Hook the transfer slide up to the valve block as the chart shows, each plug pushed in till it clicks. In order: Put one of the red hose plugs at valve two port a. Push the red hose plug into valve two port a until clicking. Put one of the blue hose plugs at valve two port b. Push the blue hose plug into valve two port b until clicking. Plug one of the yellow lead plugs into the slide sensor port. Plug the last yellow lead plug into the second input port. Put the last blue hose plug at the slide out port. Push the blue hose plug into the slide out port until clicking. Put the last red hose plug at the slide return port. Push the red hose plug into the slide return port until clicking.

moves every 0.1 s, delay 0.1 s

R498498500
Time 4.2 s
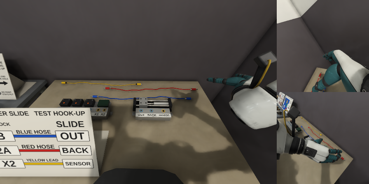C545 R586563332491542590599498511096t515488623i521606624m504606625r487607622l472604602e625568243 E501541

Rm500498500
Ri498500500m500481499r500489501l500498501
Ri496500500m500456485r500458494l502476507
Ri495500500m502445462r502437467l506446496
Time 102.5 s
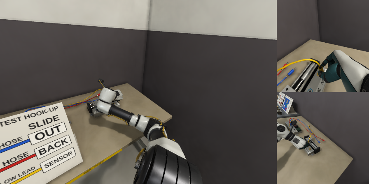C531 R462611415460576551574494567003t515534624i516559626m507545563r490543556l478542551e530604336 E433529

R509501510505510511500
R502511503503505508500
R500516500502502504500
R500513498
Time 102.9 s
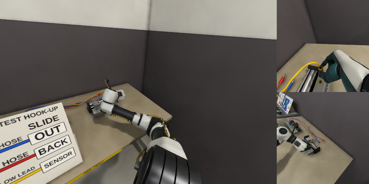C531 R465614418457569558580499560003t514534624i516559626m507545563r490543556l478542551e531604336 E433529

Rt503515495i503484494
hold
hold
hold
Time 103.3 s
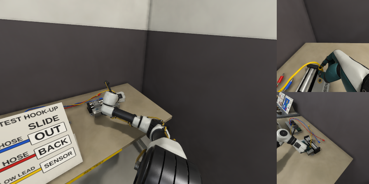C531 R465616418457568559580499560003t515534624i517559626m507545563r490543556l478542551e532606334 E433529

hold
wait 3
R492505498498500500500
R485511497497500499500
R483514496
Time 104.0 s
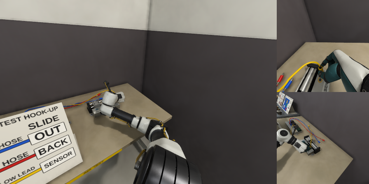C531 R462619417457570557580501560003t515534624i517559626m507545563r490543556l478542551e526609332 E433529

R489511496
R495507497
R499503498
R501501499
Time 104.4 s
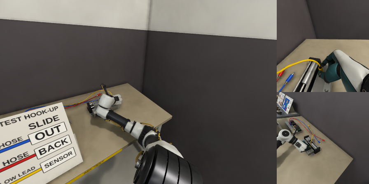C531 R459622417457571557580500560003t515534624i517559626m507545563r490543556l478542551e522613330 E433529

R501502499t504515495
R500503499
R500502499
R500502498
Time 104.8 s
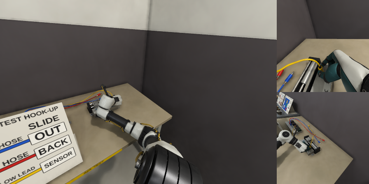C531 R459624417457570557580500560003t517533624i517559626m507545563r490543556l478542551e522614329 E433529

R500502498
Rt502518494i502481492
Rt502521492i503478490
Rt503525491i505475489
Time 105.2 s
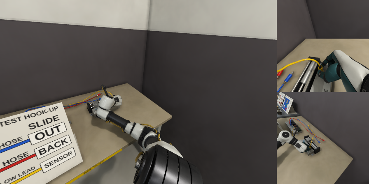C531 R459624417457570557580500560003t517534624i516558625m507545563r490543556l478542551e522614329 E433529

Rt503528488i505473487
Rt503531486i506470485
Rt504532485i507469483
R500502499t504533484i507467482
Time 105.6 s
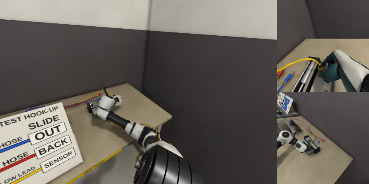C531 R459624417457570557580500560002t517534624i516558625m507545563r490543556l478542551e522614329 E433529

R500506499
R499509498
R499512498t503533484i507466481
R499513497
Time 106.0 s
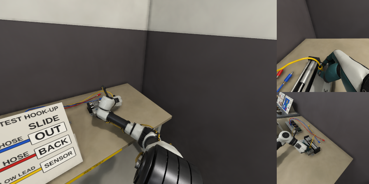C531 R459626417457569558580500560002t518535624i516558625m507545563r490543556l478542551e521615329 E433529

R499513496
R499513497
R501510499
R501510500
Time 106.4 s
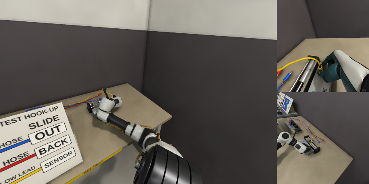C531 R459627417457569558580499560002t519535624i517558625m507545563r490543556l478542551e522615328 E433529

R500509502
R498509502
R496509501
R496509499
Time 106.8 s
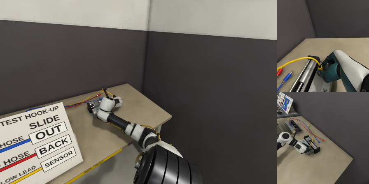C531 R459627418457569558580500560002t519534624i516558625m507545563r490543556l478542551e521615329 E433529

R497509497
R498507497
R499502499
R499499500
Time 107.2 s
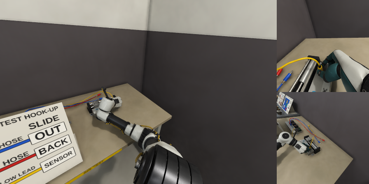C531 R459627417457569558580500560002t519535624i517558625m507545563r490543556l478542551e521616328 E433529

R499498500
R499497499
R499496499
hold
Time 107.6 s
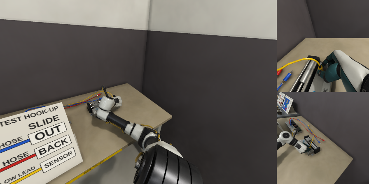C531 R459626417458570557580500560002t518534624i516558625m507545563r490543556l478542551e522615328 E433529

R499498499
R499499499
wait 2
Rt501518494i503482493
Rt500501500i500499500
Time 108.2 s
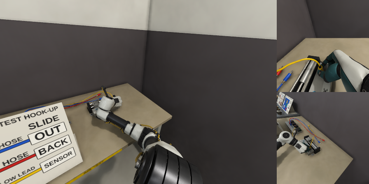C531 R459626417458570557580500560002t518534624i516558625m507545563r490543556l478542551e521615328 E433529

Rt500498500i500502500
Rt500496500i500504500
Rt500494499i500505499m500500502r500499502l500499501
Rt498495500i499505499m500500504r500498505l500498505
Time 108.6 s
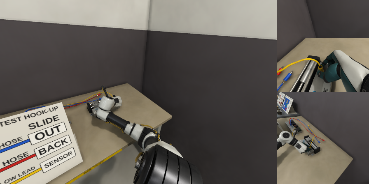C531 R459626417457570557580500560008t517531624i516562626m507545563r490543556l478542551e521615328 E433529

Rt498498500i499503500m500499504r500499504l500499504
Rm500499507r500497504l501498504
R501497498m500500504r500498504l501499504
R503497496m499501504l501500504
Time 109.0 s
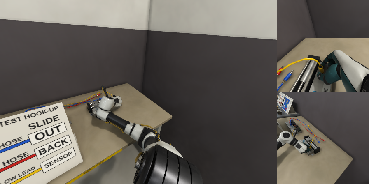C531 R459626417457570557580500560013t516527624i515567625m507544568r490541561l478540555e521615328 E433529

R506495492m499500502r500500502
R509493487m500500502r500500502
R513490482m500500502l500500501
R516487479m500500502
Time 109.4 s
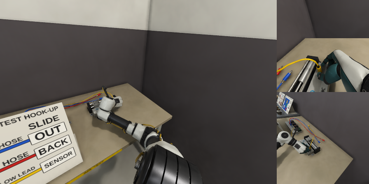C531 R461625413457570557580500560012t516528624i515566625m506544572r490540565l479539559e528613329 E433529

R516487478r500501501
R514489481
R510492486
R504495492
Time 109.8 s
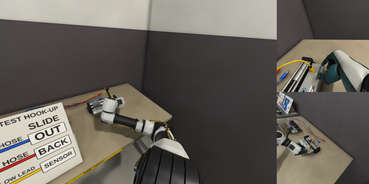C531 R466621407457570557580500560012t516528624i515566625m506544574r490540566l479539560e538605333 E433529

hold
hold
hold
hold
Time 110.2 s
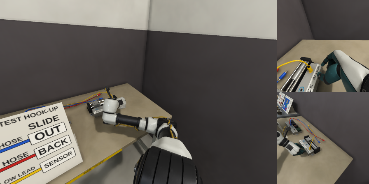C531 R467620405457570557580500560012t516528624i515566625m506544574r490540566l479539560e541602334 E433529

hold
R492489492500496501500t499497500i500502500
R483480485500491502500
R473472478500486502500i500502500
R466472476500484502500t500499500
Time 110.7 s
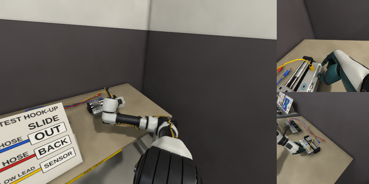C531 R464617402453570555577501564015t515526624i515568625m506544574r490540566l479539560e542599335 E433529

R461471477500482503500
R459470479500480504500
R458469485501480504500
R458470491501481504500
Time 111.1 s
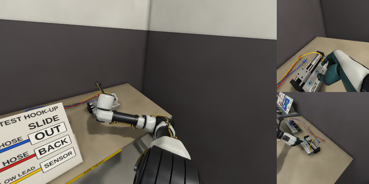C531 R448605393438567540557504582016t515525624i515569625m506544574r490540566l479539560e535602336 E433529

R460475499501484503500
R466480503501487503500
R478488503500492502500
R491494501
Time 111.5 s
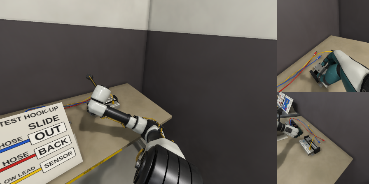C531 R433596392428565526539506592016t515525624i515569625m506544574r490540566l479539560e522608334 E433529

hold
hold
hold
hold
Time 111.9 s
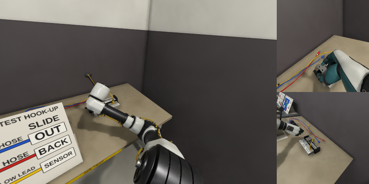C531 R432596393428565525538506592016t515525624i515569625m506544574r490540566l479539560e521608334 E433529

hold
R500499499
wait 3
B501497502
B505488509
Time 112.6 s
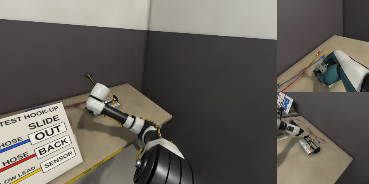C531 R432596393428565525538506592016t515525624i515569625m506544574r490540566l479539560e521608334 E433529

B511475519
R500501503 B517462528
B522452536
B526444542
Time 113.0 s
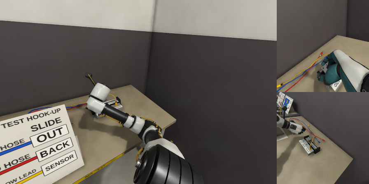C531 R432596394428564525538506592016t515525624i515569625m506544574r490540566l479539560e521608337 E433529

B527442544
B527442544
B524447541
B521455535
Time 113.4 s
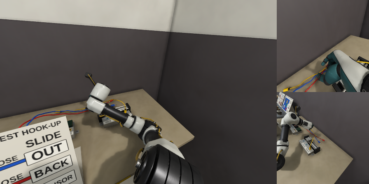C531 R432596392428565525538506592016t515525624i515569625m506544574r490540566l479539560e519608336 E433529

B516464528
B510477517
hold
hold
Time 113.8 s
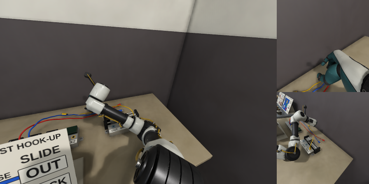C531 R433596391428565525538506592016t515525624i515569625m506544574r490540566l479539560e521608332 E433529

hold
hold
hold
hold
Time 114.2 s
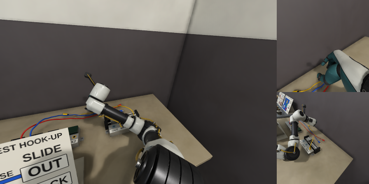C531 R432596393428564525538506593016t515525624i515569625m506544574r490540566l479539560e521608335 E433529

hold
hold
hold
hold
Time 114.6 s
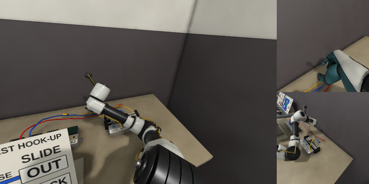C531 R432596392428565525538506592016t515525624i515569625m506544574r490540566l479539560e521608334 E433529

hold
E504500
E521499
E552498
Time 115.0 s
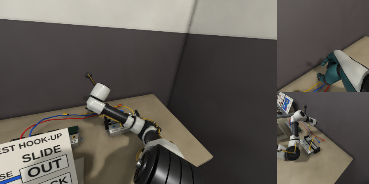C531 R435596394428565526539506592016t515525624i515569625m506544574r490540566l479539560e523608334 E434529

E585497
E609496
E614496
E598497
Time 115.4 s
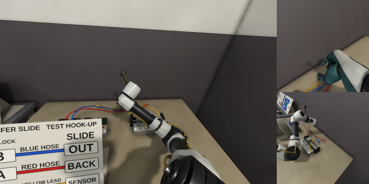C532 R491596406440565548566506575016t515525624i515569625m506544574r490540566l479539560e555608321 E452529

E565498
hold
hold
hold
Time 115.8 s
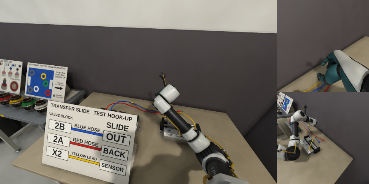C532 R542596401456565562584506553016t515525624i515569625m506544574r490540566l479539560e580608302 E468528

hold
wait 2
R491504508499496499500
R483512518498493498500
R474520527497490498500
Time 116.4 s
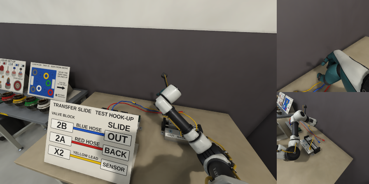C532 R540597403455565561583506555016t515525624i515569625m506544574r490540566l479539560e573611303 E469528

R470524529496490499500
R466526528497489499500
R463528524498489499500
R460528518501488497500
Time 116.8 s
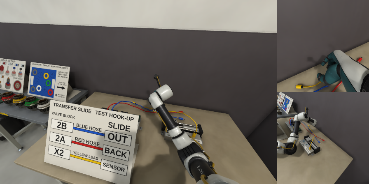C532 R529608414448569550574508566016t515525624i515569625m506544574r490540566l479539560e555616307 E469528

R458528512503488496500
R460529508504490496500
R466530505504493497500
R476528503503495498500
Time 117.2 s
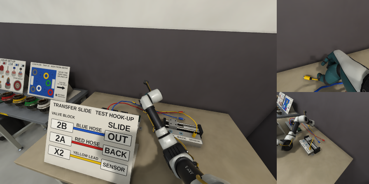C532 R513620419444571544564503577016t515525624i515569625m506544574r490540566l479539560e542619306 E469528

R485525501
R493514500
R497505499501500500500
hold
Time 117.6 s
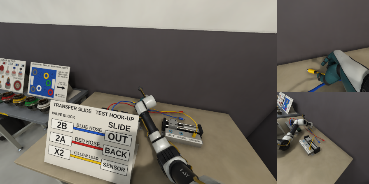C532 R507629420444571543561500579016t515525624i515569625m506544574r490540566l479539560e538621304 E469528

hold
hold
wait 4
R494502504
R488508510
